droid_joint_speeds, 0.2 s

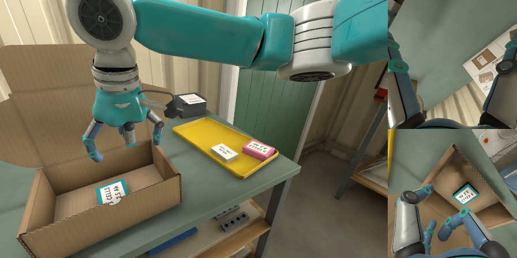R joints 62 28 -59 98 57 -97 -16, 461 -81 126, 19 0 -98, 1 100 0, 93, tips 0 -53 124, -17 0 79, 0 53 123, -58 0 124. L joints 74 80 -79 116 70 -62 -31, 489 341 197, 42 0 -91, 2 100 0, 126, tips 0 105 99, 104 0 100, 0 -104 100, -104 0 100. Torso joints 542. Base. Head -30 28. Camera 155 -45 314, 77 -44 -47, -50 -87 0

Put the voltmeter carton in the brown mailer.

[-0.23, 0.52, 0.24, 0.38, 0.14, -0.13, 0.25, 0.26, 0.000, 0.000, 0.000, 0.000, 0.000, 0.000, 0.000, 0.000, 0.000, 0.000, 0.000, 0.000, 0.00, 0.00, 0.00, 0.00, 0.00, 0.01, -0.01, 0.00, 0.000, 0.000, 0.000, 0.000, 0.000, 0.000, 0.000, 0.000, 0.000, 0.000, 0.000, 0.000, 0.000, 0.000, 0.000, 0.00, 0.00, 0.00]
